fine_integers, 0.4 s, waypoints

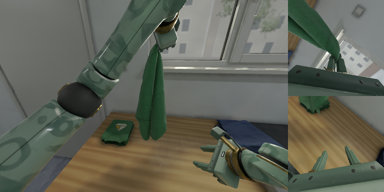R 458 -164 174, 61 34 -72, 74 -57 35, 56. L 602 9 561, 93 1 -36, 32 37 87, 7. Base. Head 8 22. Camera 179 12 521, 92 13 -38, 14 -99 0
45844,-16434,17446,25168,14444,11765,5628,60203,854,56143,11211,16800,7906,659,0,0,0,1391,3841

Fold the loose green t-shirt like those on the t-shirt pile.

48872,-12464,17033,26204,13275,15633,6028,61513,-1044,56305,10382,17493,8585,702,0,-5,-1,1391,3841
